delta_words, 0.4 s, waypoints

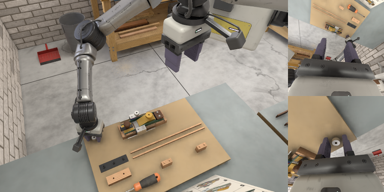R -208 766 426, 0 100 0, -99 0 10, 35. L 90 306 375, 0 100 0, -79 0 -61, 52. Base. Camera 808, 0 76 65, 100 0 0

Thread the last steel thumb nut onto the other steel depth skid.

R down 3 tipnear 1 close 6 L right 0 B500500500
